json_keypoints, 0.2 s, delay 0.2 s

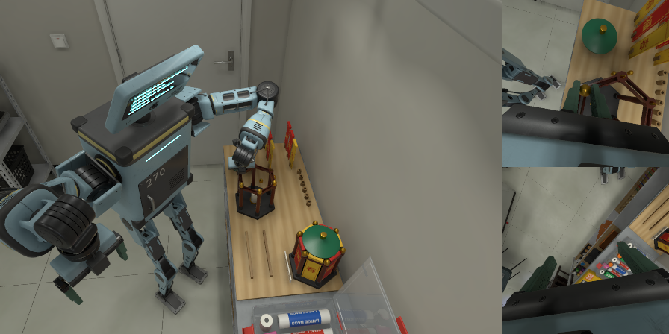R 379 -453 592, 0 0 -100, 0 100 0, 110. L 238 289 221, -33 38 -86, 76 65 0, 20. Base. Camera 801 -552 1273, -36 60 -72, 83 55 4
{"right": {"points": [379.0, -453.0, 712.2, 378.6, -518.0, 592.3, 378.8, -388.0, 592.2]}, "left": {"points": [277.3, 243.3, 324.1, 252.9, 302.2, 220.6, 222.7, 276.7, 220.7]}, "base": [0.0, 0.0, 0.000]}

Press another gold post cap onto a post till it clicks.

{"right": {"points": [378.8, -452.9, 712.4, 378.4, -517.9, 592.4, 378.6, -387.9, 592.3]}, "left": {"points": [277.7, 243.9, 305.4, 246.0, 296.6, 201.8, 230.8, 283.7, 201.9]}, "base": [0.0, -0.1, 0.000]}
